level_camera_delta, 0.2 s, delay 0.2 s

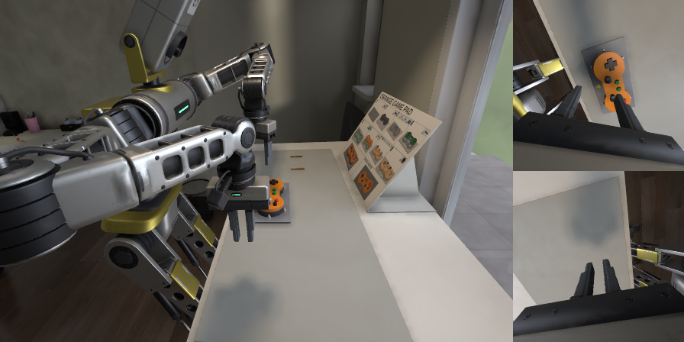R -49 348 440, 0 100 0, -100 0 9, 17. L -15 327 774, 0 100 -1, 82 0 -58, 60. Base. Camera 470, -3 43 90, 100 7 0

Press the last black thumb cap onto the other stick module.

R500500500500500500500 L487489545501500500500 B500500500
